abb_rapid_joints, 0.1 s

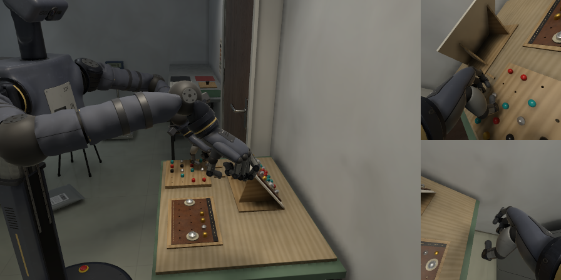R joints 92 37 -82 75 -114 70 -140, 701 -220 254, 0 0 -100, 100 0 0, 28, tips 16 17 107, 16 77 108, 6 43 74, -10 40 66, -21 39 59. L joints 62 58 -83 113 38 -57 59, 527 224 44, 0 0 -100, -99 15 0, 11, tips 18 -29 107, 18 -65 107, 6 -44 74, -10 -41 66, -21 -39 60. Torso joints 736. Base. Camera 782 -857 625, -19 90 -39, 98 21 1
T_ROB_R: MoveAbsJ [92.4,37.3,-82.4,75.4,-113.6,70.3,-139.8], vmax, fine, tool0;
T_ROB_R: g_MoveTo 28.1;
T_ROB_R: Set_thumb [15.9,16.9,106.8];
T_ROB_R: Set_index [16.0,76.7,107.8];
T_ROB_R: Set_middle [6.4,43.3,74.1];
T_ROB_R: Set_ring [-9.9,39.9,65.9];
T_ROB_R: Set_little [-21.1,38.7,59.2];
T_ROB_L: MoveAbsJ [61.6,58.2,-82.7,113.2,37.8,-57.5,59.2], vmax, fine, tool0;
T_ROB_L: g_MoveTo 10.8;
T_ROB_L: Set_thumb [17.9,-28.6,106.6];
T_ROB_L: Set_index [17.5,-64.9,107.4];
T_ROB_L: Set_middle [6.4,-43.8,74.3];
T_ROB_L: Set_ring [-9.8,-40.6,65.6];
T_ROB_L: Set_little [-21.0,-38.8,59.7];
Set_torso [735.8];
Set_base [0.0,0.0,0.0];

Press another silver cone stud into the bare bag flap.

T_ROB_R: g_MoveTo 28.4;
T_ROB_R: Set_thumb [15.9,16.6,106.0];
T_ROB_R: Set_index [16.0,77.0,107.8];
T_ROB_R: Set_middle [6.4,43.3,74.2];
T_ROB_R: Set_ring [-9.9,39.9,66.1];
T_ROB_R: Set_little [-20.7,39.0,58.3];
T_ROB_L: MoveAbsJ [61.0,58.8,-82.8,113.0,37.6,-56.7,59.0], vmax, fine, tool0;
T_ROB_L: Set_index [17.5,-64.8,107.2];
T_ROB_L: Set_middle [6.4,-43.9,74.5];
T_ROB_L: Set_little [-20.7,-38.7,59.8];
Set_base [0.1,0.0,0.0];
